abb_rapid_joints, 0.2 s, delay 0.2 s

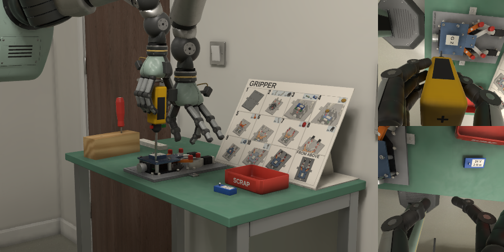R joints 113 49 -127 121 -66 3 -120, 440 -260 144, -1 0 -100, 15 -99 -1, 35, tips 0 -27 145, 23 102 129, 0 26 147, -23 102 129. L joints 116 -11 -115 89 -61 26 8, 455 -116 208, -1 2 -100, 100 -4 -1, 36, tips 0 28 145, 23 -24 146, 0 -26 146, -23 -22 146. Torso joints 776. Base. Camera -473 -1365 414, 63 76 -17, 77 -64 0
T_ROB_R: MoveAbsJ [112.9,49.0,-127.3,121.3,-65.7,3.1,-120.3], vmax, fine, tool0;
T_ROB_R: g_MoveTo 34.7;
T_ROB_R: Set_thumb [0.0,-26.8,144.6];
T_ROB_R: Set_index [23.0,102.4,129.0];
T_ROB_R: Set_middle [0.0,25.6,146.5];
T_ROB_R: Set_ring [-23.0,102.4,129.0];
T_ROB_L: MoveAbsJ [115.7,-10.8,-115.2,88.9,-61.0,26.3,8.1], vmax, fine, tool0;
T_ROB_L: g_MoveTo 35.8;
T_ROB_L: Set_thumb [0.0,27.7,144.7];
T_ROB_L: Set_index [23.0,-24.2,146.1];
T_ROB_L: Set_middle [0.0,-25.8,146.0];
T_ROB_L: Set_ring [-23.0,-21.7,146.1];
Set_torso [776.5];
Set_base [0.0,0.0,0.0];

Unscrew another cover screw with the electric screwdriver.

T_ROB_R: MoveAbsJ [112.9,49.0,-127.2,121.2,-65.8,3.2,-120.4], vmax, fine, tool0;
T_ROB_R: g_MoveTo 34.8;
T_ROB_R: Set_thumb [0.0,-27.4,145.1];
T_ROB_R: Set_index [23.0,102.8,128.6];
T_ROB_R: Set_middle [0.0,25.3,147.0];
T_ROB_R: Set_ring [-23.0,102.8,128.6];
T_ROB_L: MoveAbsJ [115.5,-10.7,-115.3,89.1,-61.0,26.2,8.0], vmax, fine, tool0;
T_ROB_L: g_MoveTo 20.8;
T_ROB_L: Set_thumb [0.0,-0.2,133.8];
T_ROB_L: Set_index [23.0,-8.7,141.6];
T_ROB_L: Set_middle [0.0,-10.1,141.5];
T_ROB_L: Set_ring [-23.0,-8.1,141.6];
Set_base [0.1,0.0,0.0];
